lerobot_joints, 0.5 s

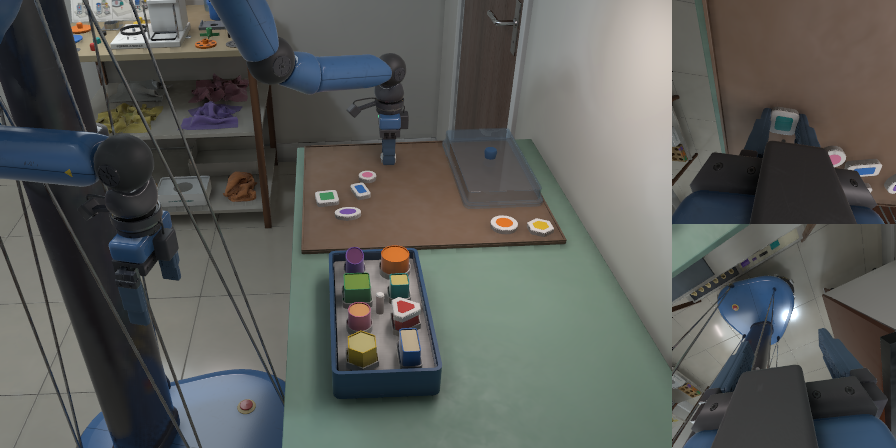R joints 4 -49 142 0 -93 -4, 150 -221 166, 0 0 -100, 0 -100 0, 94. L joints 48 16 64 0 -80 -35, 377 542 20, 0 0 -100, 22 -97 0, 36. Torso joints 812. Base. Camera 607 -883 793, -21 80 -56, 97 23 -3
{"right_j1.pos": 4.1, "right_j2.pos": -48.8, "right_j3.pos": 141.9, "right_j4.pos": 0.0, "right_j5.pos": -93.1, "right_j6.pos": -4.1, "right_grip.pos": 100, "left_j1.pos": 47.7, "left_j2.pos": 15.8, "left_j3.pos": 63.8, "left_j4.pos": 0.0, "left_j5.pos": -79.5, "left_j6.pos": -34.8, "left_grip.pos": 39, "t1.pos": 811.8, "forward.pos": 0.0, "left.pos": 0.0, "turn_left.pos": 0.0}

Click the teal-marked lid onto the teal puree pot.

{"right_j1.pos": 4.3, "right_j2.pos": -48.8, "right_j3.pos": 141.9, "right_j4.pos": 0.0, "right_j5.pos": -93.1, "right_j6.pos": -4.3, "right_grip.pos": 100, "left_j1.pos": 43.0, "left_j2.pos": 10.6, "left_j3.pos": 77.2, "left_j4.pos": -0.2, "left_j5.pos": -88.1, "left_j6.pos": -29.6, "left_grip.pos": 26, "t1.pos": 811.8, "forward.pos": 0.0, "left.pos": -0.1, "turn_left.pos": 0.0}
